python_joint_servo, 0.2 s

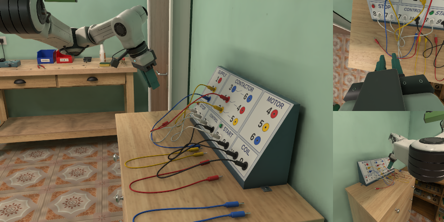R joints -82 71 82 132 -59 -97 -61, 705 120 201, 40 13 -91, 31 -95 0, 20. Torso joints 593. Base. Camera 544 -863 451, 20 92 -33, 98 -21 1
arm.servo_j([-1.429, 1.245, 1.428, 2.312, -1.022, -1.693, -1.066])
arm.gripper.move(0.020)
torso.move(0.593)
base.move(0.000, 0.000, 0.000)

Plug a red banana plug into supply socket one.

arm.servo_j([-1.610, 1.221, 1.494, 2.471, -0.945, -1.679, -1.092])
